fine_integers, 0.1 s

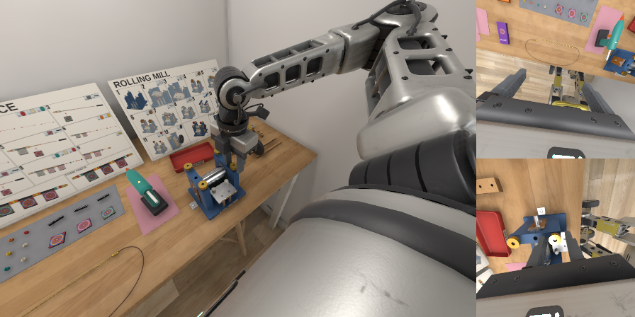R 334 -232 136, 0 0 -100, -99 -13 0, 36. L 342 207 352, 0 0 -100, 0 -100 0, 110. Base. Head -40 46. Camera 102 -52 464, 53 -45 -72, -64 -77 0
33425,-23250,13585,23567,-20768,61,3644,34231,20662,35159,-31416,-15,-13,11000,0,0,0,-6990,8039

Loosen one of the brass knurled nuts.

33453,-23245,13105,23594,-20751,60,3644,34253,20692,35143,-31419,-22,-10,11000,-2,1,3,-6984,8037
